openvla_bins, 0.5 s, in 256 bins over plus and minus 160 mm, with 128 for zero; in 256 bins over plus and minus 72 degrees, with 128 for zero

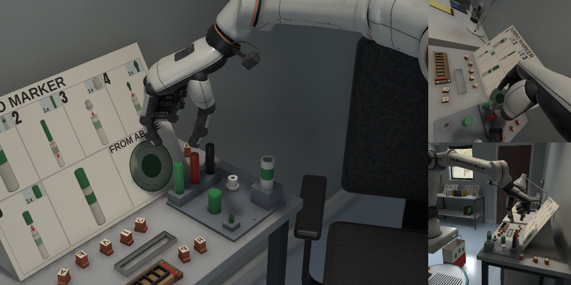R -72 -8 1241, -4 85 53, -100 -2 -6, 27, tips 21 33 176, 21 100 178, 9 62 106, -14 57 94, -30 55 85. Camera 812, -1 -85 -53

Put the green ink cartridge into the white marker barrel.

128 138 142 128 125 126 51 128 128 128 128 128 128 128 128 128 128 128 128 128 128 128
